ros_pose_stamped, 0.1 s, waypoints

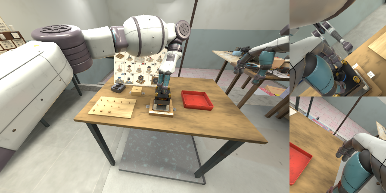R 727 -449 219, -1 0 -100, 100 -5 -1, 90, tips 22 3 153, 34 113 155, 9 113 154. L 696 -59 153, 0 0 -100, 97 -23 0, 39, tips 21 -29 153, 34 -88 155, 9 -88 155. Base. Head 4 38. Camera 264 6 421, 79 6 -61, 7 -100 0
right_pose: {position: {x: 0.7265, y: -0.4490, z: 0.2194}, orientation: {x: -0.725, y: -0.688, z: 0.004, w: 0.003}}
right_gripper: {position: 0.0898}
right_thumb: {thumb_x: 0.0216, thumb_y: 0.0029, thumb_z: 0.1533}
right_index: {index_x: 0.0339, index_y: 0.1132, index_z: 0.1547}
right_middle: {middle_x: 0.0094, middle_y: 0.1129, middle_z: 0.1543}
left_pose: {position: {x: 0.6960, y: -0.0591, z: 0.1530}, orientation: {x: -0.785, y: -0.619, z: 0.001, w: 0.002}}
left_gripper: {position: 0.0386}
left_thumb: {thumb_x: 0.0213, thumb_y: -0.0287, thumb_z: 0.1531}
left_index: {index_x: 0.0336, index_y: -0.0877, index_z: 0.1550}
left_middle: {middle_x: 0.0088, middle_y: -0.0877, middle_z: 0.1545}
base: {forward: 0.0000, left: 0.0000, turn_left: 0.000}
head: {pan: 0.075, tilt: 0.661}

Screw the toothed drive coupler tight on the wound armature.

right_pose: {position: {x: 0.7259, y: -0.4492, z: 0.2198}, orientation: {x: -0.728, y: -0.686, z: 0.000, w: -0.002}}
right_gripper: {position: 0.0902}
right_thumb: {thumb_x: 0.0216, thumb_y: 0.0025, thumb_z: 0.1532}
right_index: {index_x: 0.0338, index_y: 0.1135, index_z: 0.1547}
right_middle: {middle_x: 0.0094, middle_y: 0.1131, middle_z: 0.1543}
left_pose: {position: {x: 0.6955, y: -0.0594, z: 0.1525}, orientation: {x: -0.605, y: -0.796, z: 0.000, w: 0.002}}
left_gripper: {position: 0.0383}
left_thumb: {thumb_x: 0.0214, thumb_y: -0.0289, thumb_z: 0.1531}
left_index: {index_x: 0.0345, index_y: -0.0879, index_z: 0.1550}
left_middle: {middle_x: 0.0087, middle_y: -0.0879, middle_z: 0.1545}
base: {forward: -0.0001, left: 0.0000, turn_left: 0.000}
head: {pan: 0.067, tilt: 0.662}
